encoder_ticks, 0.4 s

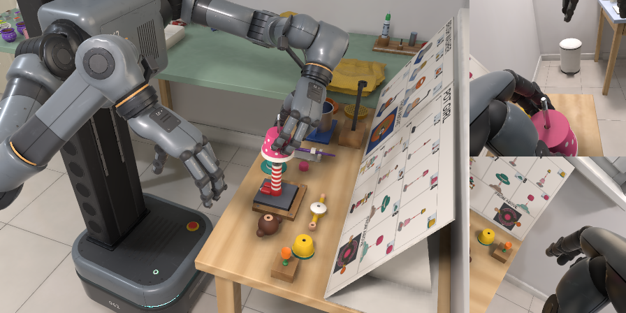R joints 16 62 12 129 61 -99 32, 508 -351 238, 0 0 -100, 100 0 0, 96, tips 17 -13 122, 29 106 123, 6 107 125, -18 107 121. L joints 67 30 -43 85 95 -73 8, 564 -93 175, -43 -24 -87, -49 87 0, 50, tips 17 -13 123, 26 -78 125, 6 -82 124, -14 -42 57. Torso joints 512. Base. Camera 836 -779 680, -39 70 -60, 88 47 -3
2235,2750,2189,3514,2737,921,2417,96,17,-13,122,29,106,123,6,107,125,-18,107,121,2807,2387,1554,3015,3133,1219,2142,50,17,-13,123,26,-78,125,6,-82,124,-14,-42,57,512,0,0,2048

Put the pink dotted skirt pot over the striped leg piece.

2233,2750,2189,3515,2736,921,2417,96,17,-13,122,29,106,124,6,107,125,-18,107,121,2759,2379,1515,3006,3112,1269,2100,36,18,-32,120,25,-69,124,6,-72,122,-13,-42,57,513,0,0,2048
